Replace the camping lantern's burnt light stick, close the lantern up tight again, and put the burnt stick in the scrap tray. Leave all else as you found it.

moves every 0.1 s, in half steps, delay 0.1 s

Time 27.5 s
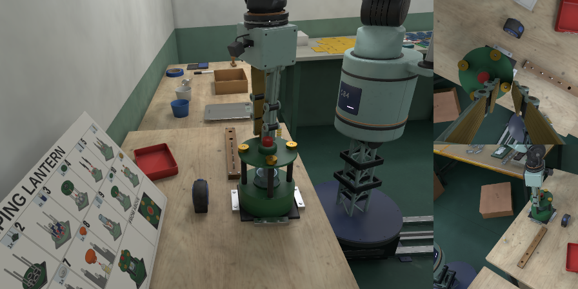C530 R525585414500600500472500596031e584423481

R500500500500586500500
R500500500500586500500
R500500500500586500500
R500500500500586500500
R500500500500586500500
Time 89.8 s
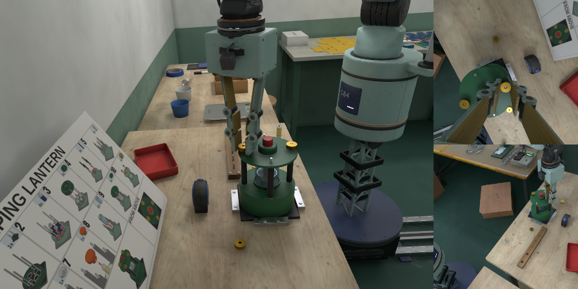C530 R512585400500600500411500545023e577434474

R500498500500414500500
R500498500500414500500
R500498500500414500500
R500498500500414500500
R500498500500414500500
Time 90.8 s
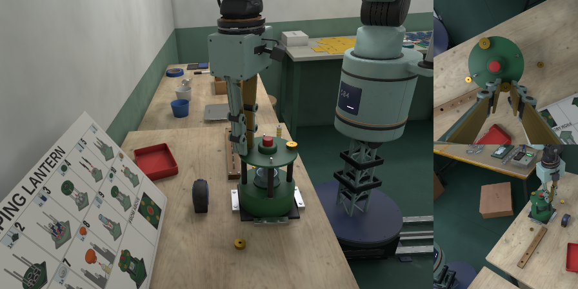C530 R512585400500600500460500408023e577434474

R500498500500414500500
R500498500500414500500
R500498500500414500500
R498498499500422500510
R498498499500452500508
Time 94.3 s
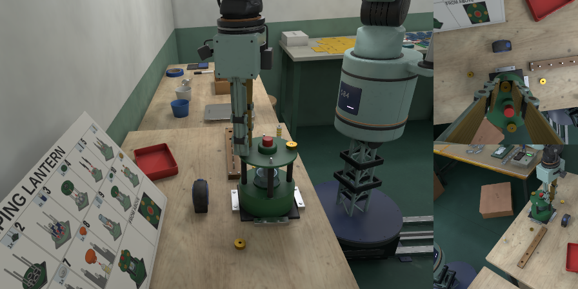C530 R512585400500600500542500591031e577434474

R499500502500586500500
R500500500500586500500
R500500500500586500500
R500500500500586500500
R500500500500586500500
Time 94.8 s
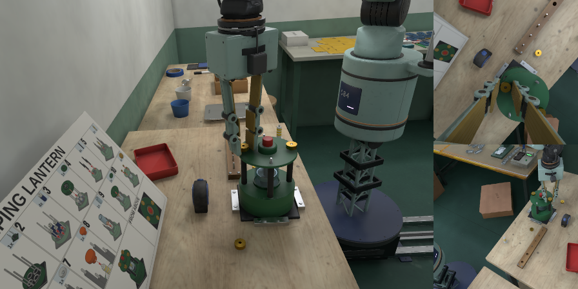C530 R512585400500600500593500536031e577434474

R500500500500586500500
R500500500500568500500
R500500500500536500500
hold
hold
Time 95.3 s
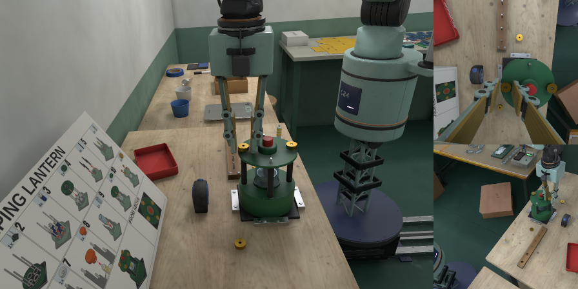C530 R512585400500600500599500489031e577434474

hold
R500500500500512500500
R500500500500524500490
R500500500500522500500
hold
hold
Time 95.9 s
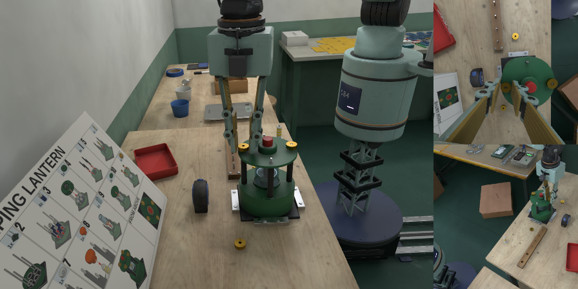C530 R512585400500600500597500477024e577434474

R500500500500494500500
R500500500500464500500
R500500500500434500500
R500500500500416500500
R500500500500414500500
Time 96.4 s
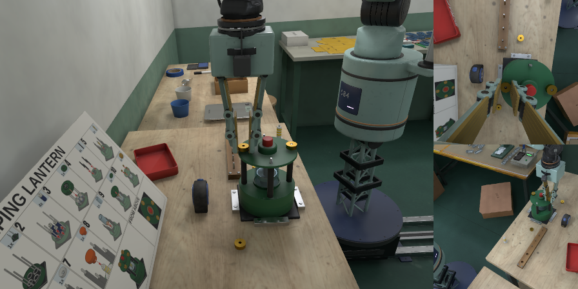C530 R512585400500600500600500508024e577434474

R501500498500414500500
R501500498500414500500
R500500500500412500500
R500500500500412500500
R500500500500414500500
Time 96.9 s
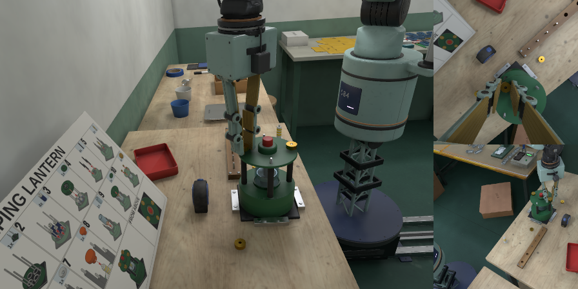C530 R512585400500600500565500576024e577434474

R502500501500414500500
R502500501500414500500
R502500501501414498500
R502500501501414498500
R500500500500414500500
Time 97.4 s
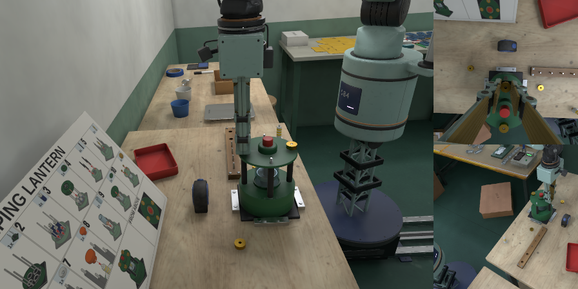C530 R512585400500600500494500600024e576434474

R500500500500414500500
R500500500500414500500
R500500500500414500500
R502500501500414500500
R500500500502414501500
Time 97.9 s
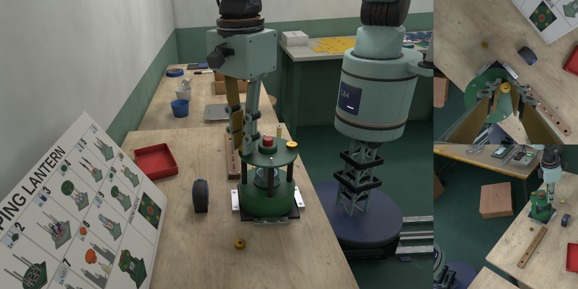C530 R512585400500600500426501567024e576434474

R500500500500414500500
R500500500500414500500
R500498500500414500500
R500498500499414502500
R500498500500414500500
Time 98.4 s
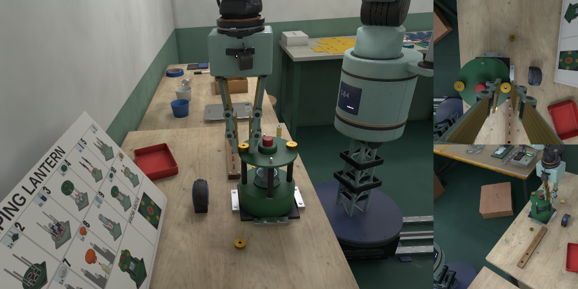C530 R512585400500600500400500503024e577434474

R500498500500414500500
R500498500500414500500
R500498500499414502500
R500498500500414500500
R500498500500414500500
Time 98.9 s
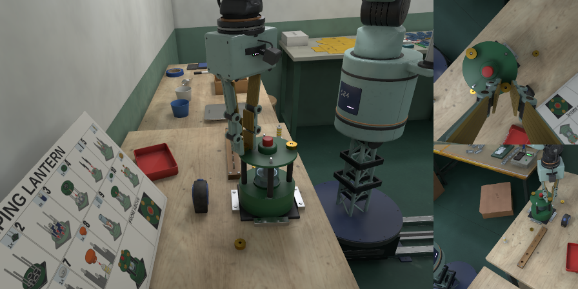C530 R512585400500600500426500433024e577434474

R498498499500414500500
R500500500499414502500
R500500500500422500500
R500498500500452500500
R498496499500482500500
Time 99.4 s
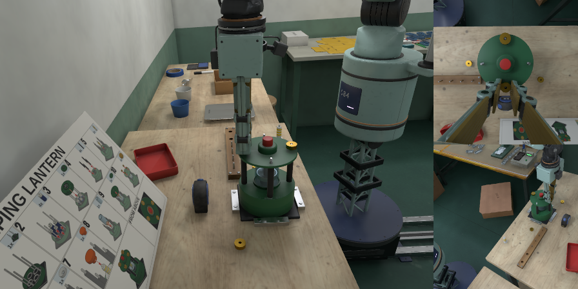C530 R512584400500600500492500400024e577434474

hold
R500498500
hold
hold
R500482500500504500500
R499462502500512500500
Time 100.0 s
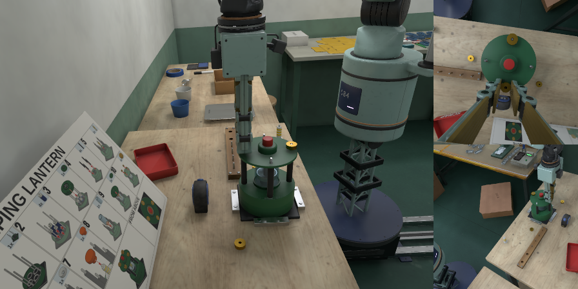C530 R512584400500600500500500400024e577433474

R495442506500530500500
R486438515500550500500
R466452536500564500500
R447472556500570500500
R433494569501572498500
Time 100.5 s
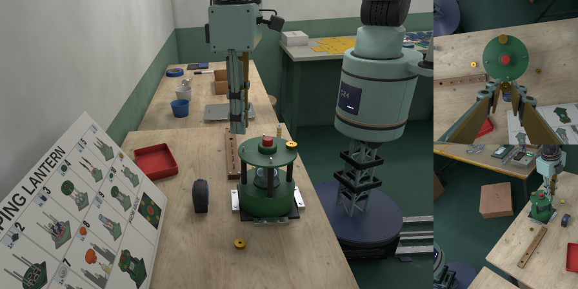C530 R509572404499600500469500405024e578428479

R431506570501574498500
R432518571500574500500
R433524569502574501500
R437536567502574501500
R440548559502576501500
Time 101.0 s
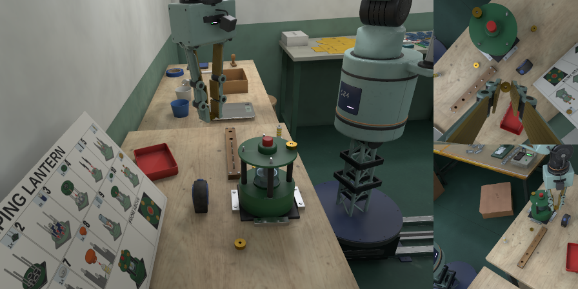C530 R490574423501600500413501450024e566430490

R449562555501576503500
R457574545501574503500
R467586535501574503500
R477594524502574501500
R488596514502574501500
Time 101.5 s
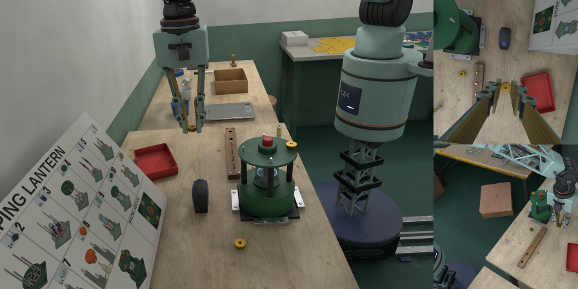C530 R478592435501600500401501516024e554440491

R495596506501574503500
R499594502501572503500
R500588500501566503500
R500572500499552502500
R501550498499534502500
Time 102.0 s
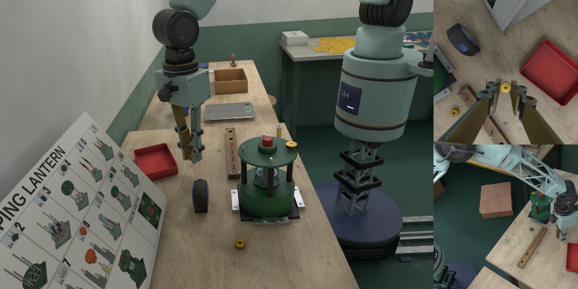C530 R477615436501600501426501567024e548451487

R500532500499516502500
R501524498
R502516501499500502500
hold
hold
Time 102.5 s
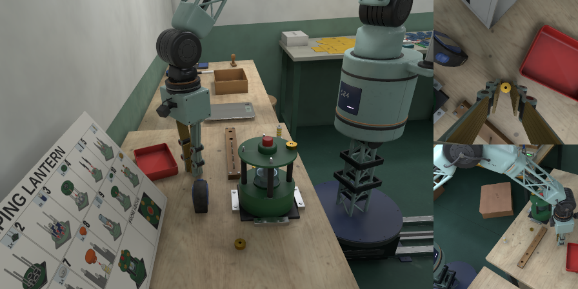C530 R477624436500600500438500578024e545456485

hold
R500500500500500500512
hold
hold
hold
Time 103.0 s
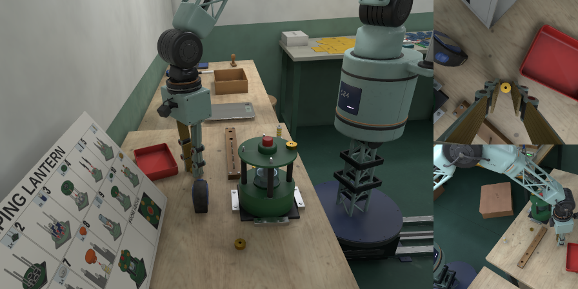C530 R477624436500600500438500578036e545456485

R500496500
R500482500
R500462500500506500500
R500432500500528500500
R500410500500550500500
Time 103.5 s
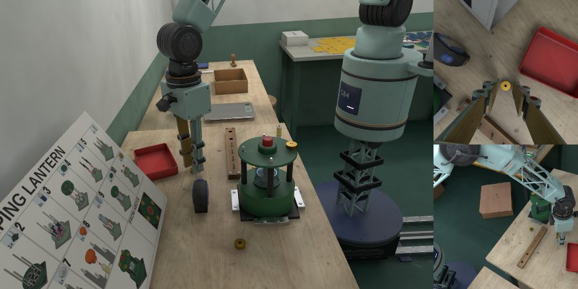C530 R477619436500600500441500581036e546454486

R503396499501564498500
R506394496501568498500
R517396489501570498500
R531398482501570498500
R546410472501570498500
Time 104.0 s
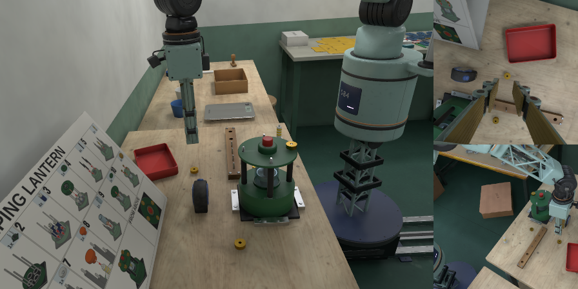C530 R480592435499600499495501600036e555439491

R558422465501568498500
R574436457501568498500
R583448452501568498500
R586462450502570496500
R589474449500570496500
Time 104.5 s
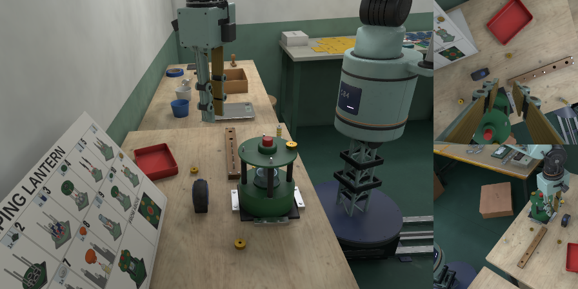C530 R499574424499600500559501581036e573424490

R591482445499568497500
R595488445499568497500
R594492444499568497500
R594498447499570497500
R593502446499570497500
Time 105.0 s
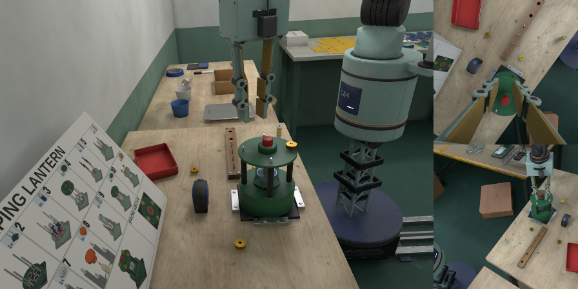C530 R521570411499600500593501537036e585419485

R590510447499568497500
R571526458499560497500
R551544470499552497500
R526554484497540496500
R509552496497528496500
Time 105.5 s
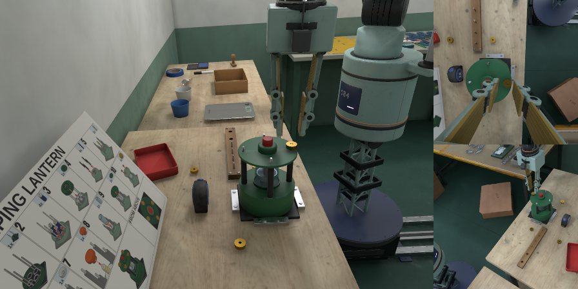C530 R539577401499600501599501484036e594420477

R499540502499514497500
R497530501498504499464
R500518500
hold
hold
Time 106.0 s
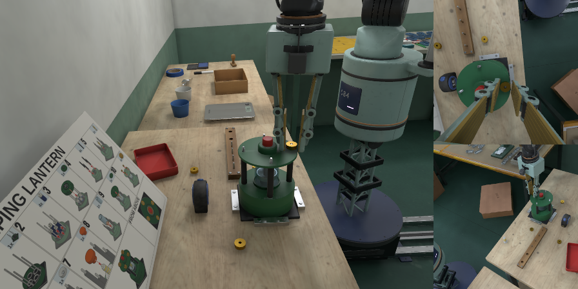C530 R539585401500600500597500475024e592424474

R500500500
hold
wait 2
R500500500500466500500
R500500500500432500500
R500500500500414500500
